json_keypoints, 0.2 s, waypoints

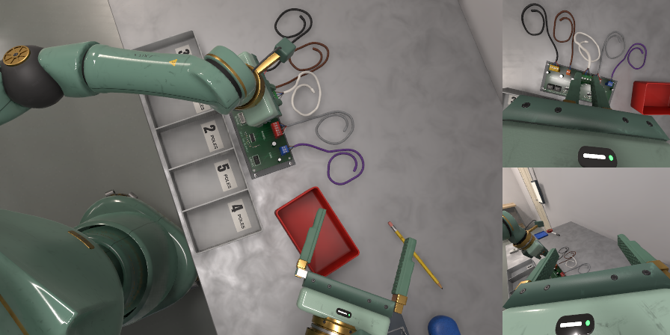R 467 -379 321, 95 28 -14, 30 -95 13, 110. L 595 -149 141, 36 -22 -91, -51 -86 0, 19. Camera 397 -238 870, 9 6 -99, 59 -81 1
{"right": {"points": [352.6, -412.6, 338.4, 447.4, -318.0, 312.4, 485.8, -441.0, 329.9]}, "left": {"points": [551.7, -123.3, 250.0, 584.6, -166.2, 141.1, 604.8, -132.5, 141.0]}}

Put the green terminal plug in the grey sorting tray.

{"right": {"points": [352.5, -412.5, 338.3, 447.4, -317.9, 312.3, 485.7, -440.9, 329.8]}, "left": {"points": [541.2, -121.6, 283.4, 578.6, -156.5, 174.4, 589.1, -139.5, 174.4]}}
